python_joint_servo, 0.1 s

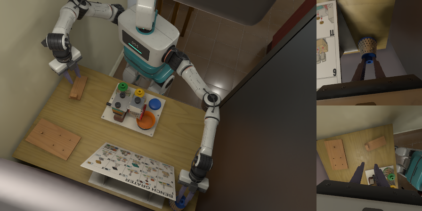R joints 128 4 -109 47 -51 105 -49, 519 -60 268, 0 0 -100, -100 -2 0, 38. L joints 120 68 -122 49 -79 56 -1, 585 714 123, 57 23 -79, -37 93 0, 27. Torso joints 330. Base. Camera 730 506 1171, -39 -17 -91, -64 76 13
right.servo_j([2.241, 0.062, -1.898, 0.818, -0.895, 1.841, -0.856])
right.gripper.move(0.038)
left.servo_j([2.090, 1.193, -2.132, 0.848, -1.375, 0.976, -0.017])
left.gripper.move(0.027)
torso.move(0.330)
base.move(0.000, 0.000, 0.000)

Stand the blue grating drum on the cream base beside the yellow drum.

right.servo_j([2.241, 0.062, -1.898, 0.818, -0.895, 1.841, -0.855])
left.servo_j([2.173, 1.265, -2.136, 0.941, -1.448, 1.020, 0.013])
left.gripper.move(0.016)
